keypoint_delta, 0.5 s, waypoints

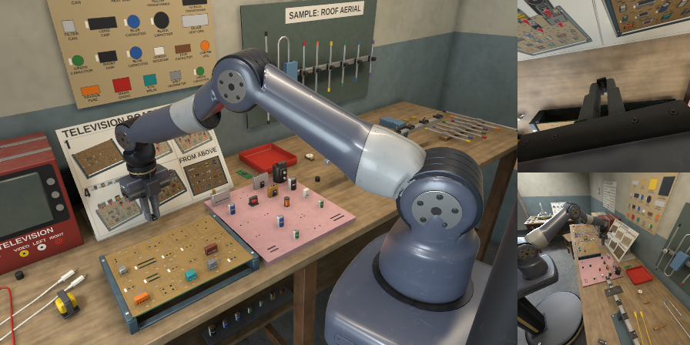R -298 523 774, 0 100 0, 71 0 71, 13. Base. Camera 564, -2 47 88, 100 4 0

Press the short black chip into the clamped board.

R518483427505500520497500481 B500500500
